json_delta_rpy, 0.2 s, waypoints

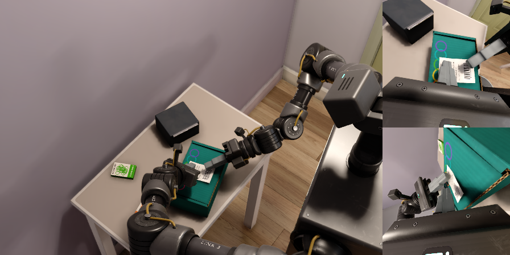R 455 -133 115, 71 60 -36, -27 -24 -93, 0. L 509 -117 96, -5 -72 -69, -100 5 3, 0. Base. Camera 125 661 1558, 25 -51 -82, -90 -43 -1

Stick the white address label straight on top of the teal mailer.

{"right": {"position": {"x": 13.3, "y": 10.8, "z": -15.1}, "rotation": {"roll": 0.0, "pitch": 0.2, "yaw": 0.0}}, "left": {"position": {"x": 0.3, "y": 1.9, "z": -8.3}, "rotation": {"roll": 1.0, "pitch": 0.3, "yaw": 0.1}}, "base": {"forward": -0.1, "left": 0.0, "turn_left": 0.0}}
